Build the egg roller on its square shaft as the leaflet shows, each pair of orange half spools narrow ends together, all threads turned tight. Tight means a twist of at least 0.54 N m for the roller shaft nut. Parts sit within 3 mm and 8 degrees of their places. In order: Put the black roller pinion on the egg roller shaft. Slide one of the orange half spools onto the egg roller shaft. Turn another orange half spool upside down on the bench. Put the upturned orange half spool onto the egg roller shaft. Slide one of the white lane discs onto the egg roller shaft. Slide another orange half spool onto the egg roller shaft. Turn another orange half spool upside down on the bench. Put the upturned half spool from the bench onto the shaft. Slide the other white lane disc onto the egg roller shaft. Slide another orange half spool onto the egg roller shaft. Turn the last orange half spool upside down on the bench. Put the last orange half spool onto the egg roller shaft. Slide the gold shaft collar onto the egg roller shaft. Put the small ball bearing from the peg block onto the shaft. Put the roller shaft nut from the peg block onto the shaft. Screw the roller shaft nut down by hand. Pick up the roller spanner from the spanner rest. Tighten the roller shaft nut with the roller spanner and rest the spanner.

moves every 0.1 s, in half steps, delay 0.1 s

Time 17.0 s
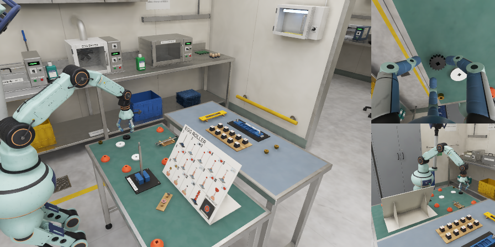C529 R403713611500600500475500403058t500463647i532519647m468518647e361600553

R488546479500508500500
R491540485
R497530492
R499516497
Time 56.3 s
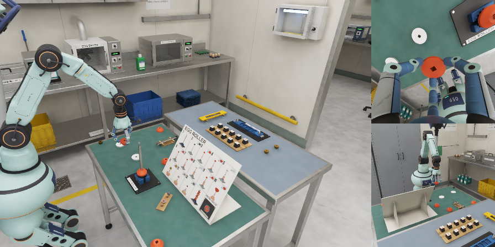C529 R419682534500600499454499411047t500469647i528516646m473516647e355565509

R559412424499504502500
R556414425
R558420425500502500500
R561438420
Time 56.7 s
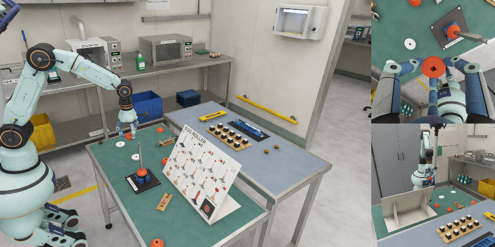C529 R432663518499600500452499412047t500469647i528516646m473516647e355564502

R561462420
R549488436i492494498m508497498
R532504458
R515506481
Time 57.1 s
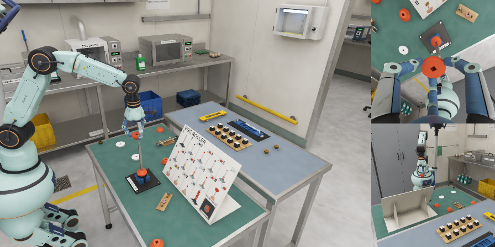C529 R443657503499600500452500412047t500469647i528516647m473516647e361567498

hold
hold
hold
R498502499
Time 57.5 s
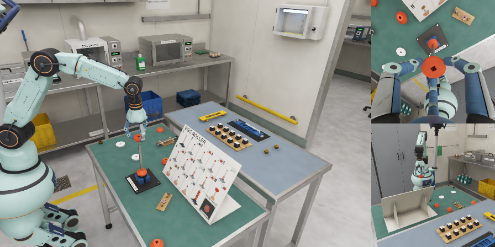C529 R445657501500600500452500412047t500469647i528516647m473516647e362567498

R497504501
R496506500i491495497m507495497
R496506500501502498500
R497508501
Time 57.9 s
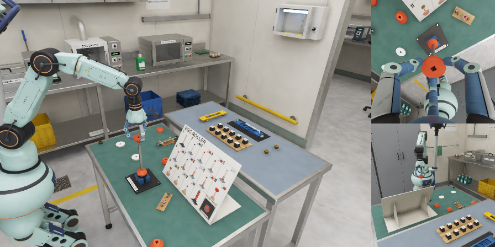C529 R444658501500600500452500412047t500469647i528516647m473516646e361567498

R498508499
R500510500
R500510500
R500512500
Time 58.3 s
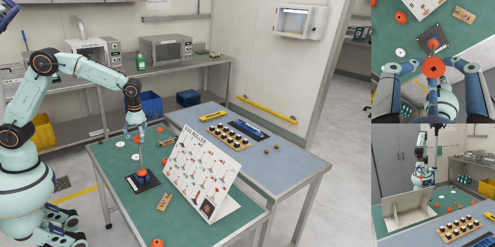C529 R444660501500600500451500413047t500469647i528516647m473516646e361567498

R500512500
R500512500
R500510500
R500510500
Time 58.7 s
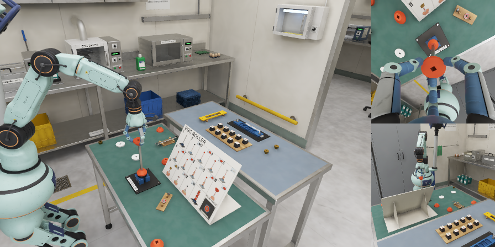C529 R444663501500600500451500413047t500469647i528516647m473516646e362568498

R500510500
R500510500
R500510500
R500508500
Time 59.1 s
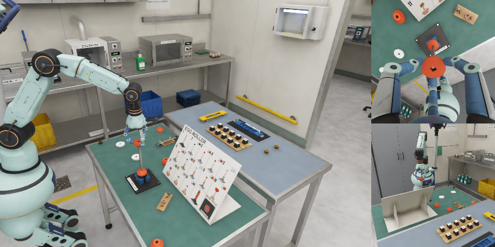C529 R444665501500600500451500413047t500469647i528516647m473516646e363568498

hold
hold
hold
R500516500498500499500
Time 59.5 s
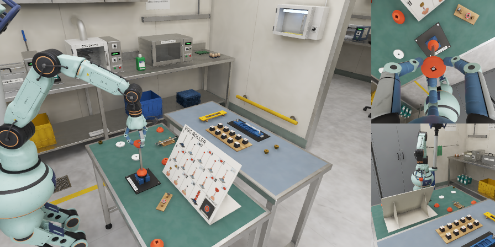C529 R444666501500600500451500413047t500469647i528516647m473516646e363568498

R500532500500500496500
R497544501500500485500
R496544500500500471500
R494536499501498459500
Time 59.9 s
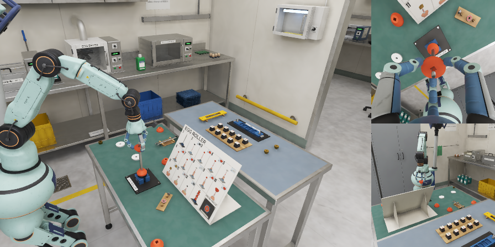C529 R444674501512599500451505413047t500469647i528516647m473516646e361567499

R494524499501498450500
R496518500501500450500
R496518500501500450500t500507498m506498499
R495516502500500452500
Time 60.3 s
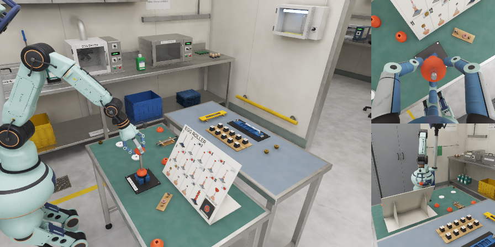C529 R444679501546589501457523412045t500469647i527516646m475514645e352562499

R496516500502500452500
R497518501500500456500
R497524501500500461500i492494497m502499500
R497536501501500474500
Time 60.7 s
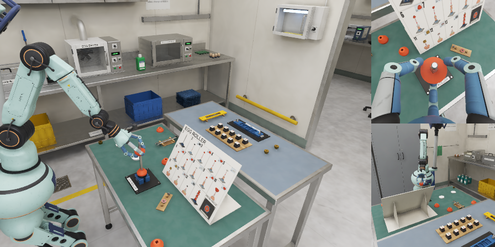C529 R444682501572569501467536413044t500469647i528516647m477514645e354563500

R497550501501500487500
R500560500
R500562500
R500554500
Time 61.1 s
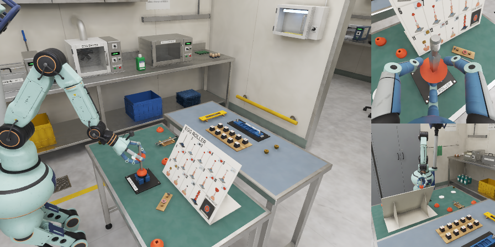C529 R444693501576565501469538413045t500469647i529515647m476515645e365570502

R500542500
R500524500i490494497m501499500
hold
hold
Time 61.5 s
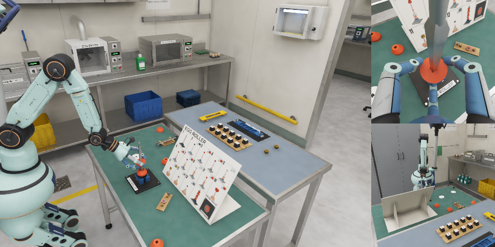C529 R444698501576565501469538413045t500469647i529515647m476514645e370574502

R500502500t500505498i493496498
R497500501t500502499i497498499m501500500
R495498502t500499500i501500500m499501500
R489496499t500497500i503501500m497502500
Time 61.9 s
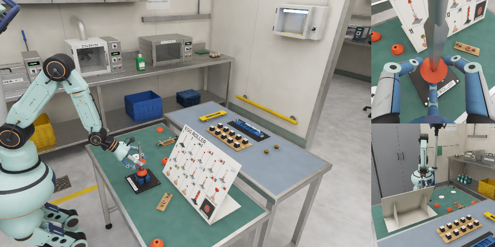C529 R444698501576565501469538413047t500468647i531516647m476514645e369574502

R480492500t500495500i504502500m495503500
R474488499t500490500i507505499m490505501
R465478499500500504500i505504499m491505501
R460468506500498509500t500496500i502503500m493503501
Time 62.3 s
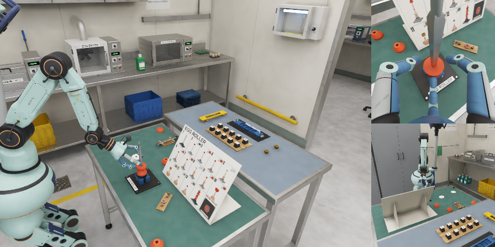C529 R438695501575566501469537413065t500459647i537520647m468519646e365570502

R456468533498488510500i499501500
R459480565496476509500m498501500
R474504591493468510500
R488524604493466515500
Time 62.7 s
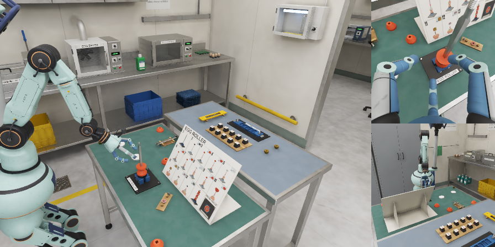C529 R430691514570571510480533408068t500458647i537521647m464521647e356565505

R493532607490468526500
R496530601485470537500
R498524587485474544500
R498520576483480547500
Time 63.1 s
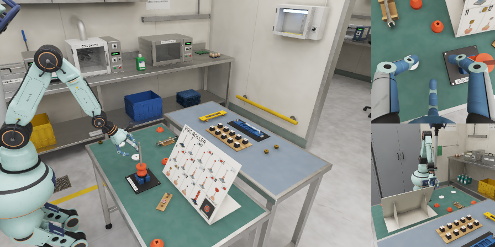C529 R428698535547587516494521402068t500458647i536521647m464521646e358568511

R501516566481486546500
R500520564480488548500
R498534558480488548500
R500548548484488541500
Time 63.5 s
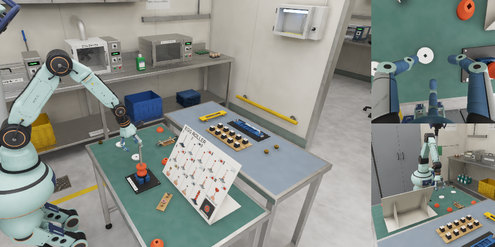C529 R427703548513599505500505400068t500458647i536521647m464521646e366576519

R500550529490492526500
R499540513497496512500
R499522502
R500508500500500500500
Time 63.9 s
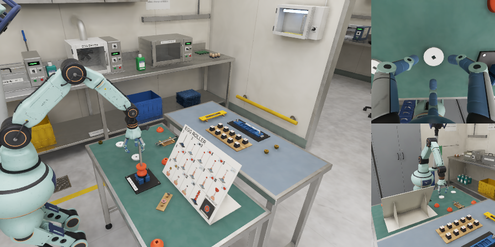C529 R426712552500600500503500400068t500458647i536521647m464521646e373585524

hold
hold
hold
R501514498
R501528498
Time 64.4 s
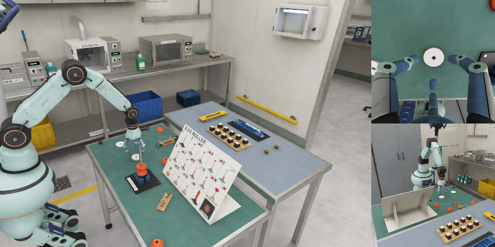C529 R426713552501600500503500400068t500458647i536521647m464521646e373586525

R503544499
R503550499
R501544498
R500530500
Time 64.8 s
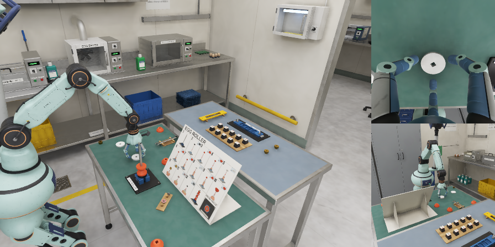C529 R427723552500600500503500400068t500458647i536521647m464521646e377592526

R500516500
R500506500
Rt500505500i496497500m504498501
hold
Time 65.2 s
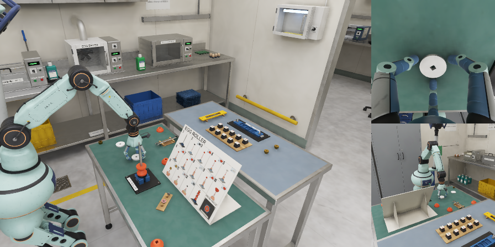C529 R427724552500600500503500400067t500459647i536521647m464521646e378593527

Rt500505500i496497500
Rt500506500i495498500m504498501
Rt500506500i495498500
Rt500506500i495498500m500500501
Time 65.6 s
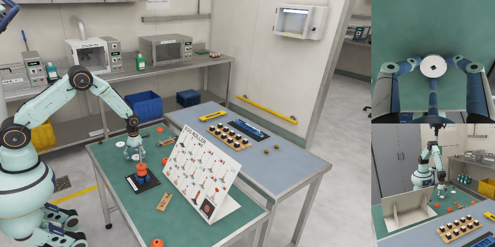C529 R426724552500600500503500400057t500466647i531518647m465520647e378593527

Rt500502500i499499500m501499500
Rt500504498i495496498m507496498
Rt500507498i492494497m510494498
Rm510494498
R500504500500502500500
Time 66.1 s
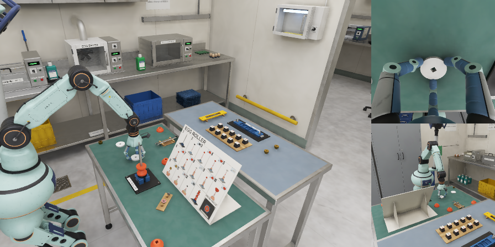C529 R427724552500600500503500400053t500469646i528517646m466520646e378593527

Rt500506498i492496498
hold
hold
R500496500
R501484498
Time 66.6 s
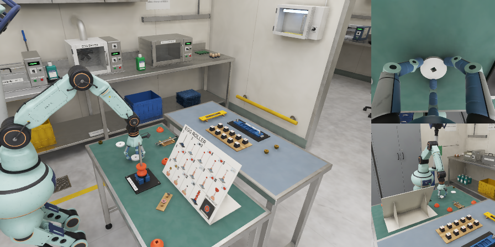C529 R427724552500600500502500400052t500469646i528517646m467520646e378593527

R499460497
R501436492500504500500
R507416475500510500500
R516402455500516500500
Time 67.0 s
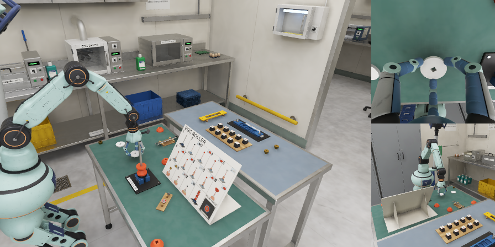C529 R427711549500600500499500400052t500469646i528517646m467520646e373585523

R521400439499522502500
R522406433499526502500
R523406429499526502500
R525408430500526500500
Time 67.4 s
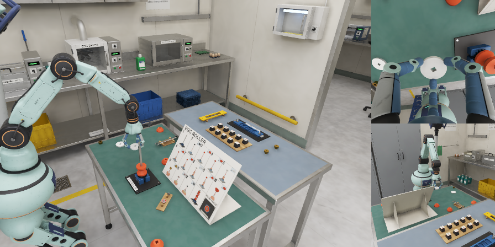C529 R432690535500600500481500402052t500469646i528517646m467520646e366574513

R525406430498526499500
R524404428497526501500
R523408429499526502500
R523414429500526500500
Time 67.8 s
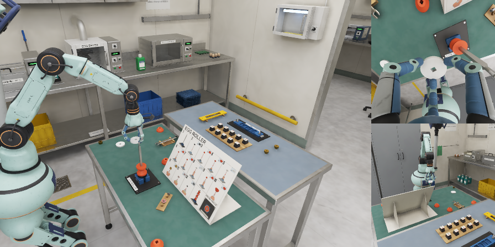C529 R437670520500600500462500407052t500469646i528517646m467520646e361568505

R528432420500520500500
R530458415500514500500
R524488432497508501500
R515502456
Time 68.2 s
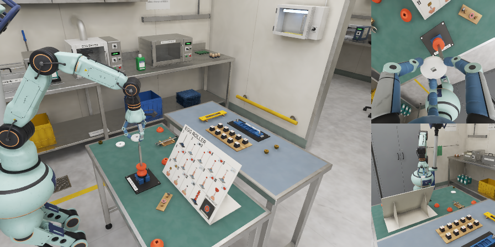C529 R443660504500600501452501412052t500469646i528517646m467520646e361567499

R507506479
R502502495500500500500
hold
hold
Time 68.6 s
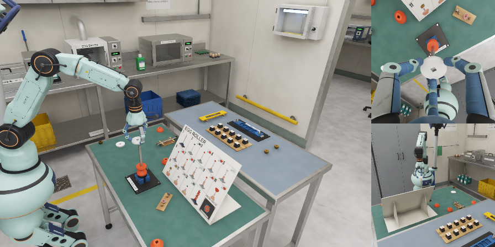C529 R444660501500600500452500412052t500469646i528517646m467520646e362568498

hold
R502504501498498499500
R504506502498494499500
R505506502500492500500
R505506502501494498500
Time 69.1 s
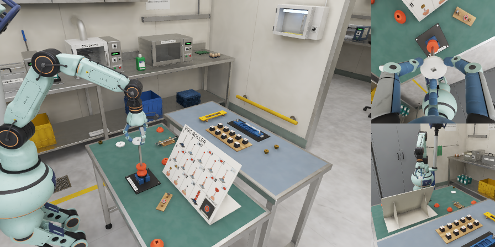C529 R445661501500600500455500411052t500469646i528517646m467520646e363568498

R504508502
R499508502500498500500
R499510502i491497497m508494498
R500512500
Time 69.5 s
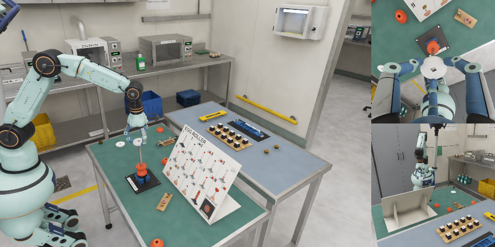C529 R445663502500600500456500410052t500469646i528517646m466519646e363569498

R500512500
R500510500
R500510500
R500512500i493496498m510495498
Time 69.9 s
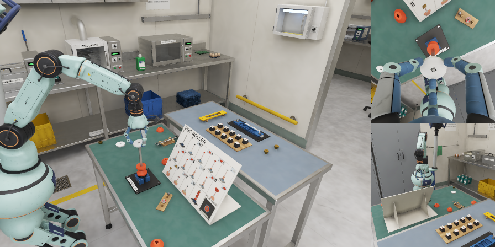C529 R445665502500600500456500410052t500469646i527517646m466519646e364569498

R500512500
R500510500
R500510500
R500510500
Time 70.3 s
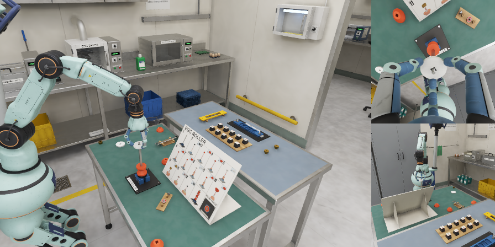C529 R445668502500600500456500410052t500469646i528517646m466519646e365570499

R500506500
hold
hold
R500512500
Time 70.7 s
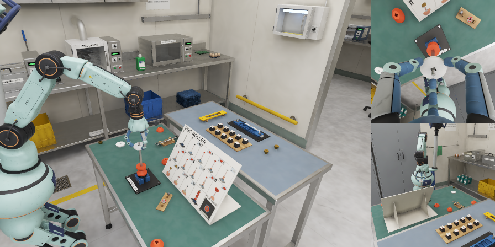C529 R445669502500600500456500410052t500469646i528517646m466519646e365570499

R500526500
R500538500
R500546500
R500550500
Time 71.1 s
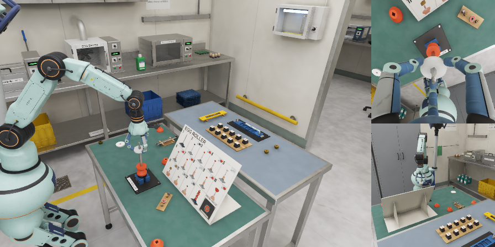C529 R445677502500600500456500410052t500469646i528517646m466519646e368572499

R502548501
R500542500
R500530500
R500516500
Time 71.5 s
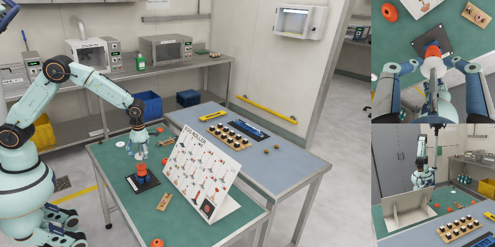C529 R445685502500600500456500410052t500469646i528517646m466519646e372575499

hold
R500500500
hold
Rt500504499i495497499m508497499
Rt500501500i498499500m503499500
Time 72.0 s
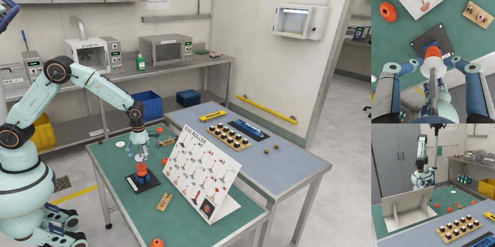C529 R445686502500600500456500410053t500469646i528517646m466519646e372575499

Rt500499500i501501500m499500500
Rt500497500i502502500m497501500
Rt500495500i504502500m496502500
Rt500491500i506503500m495503500
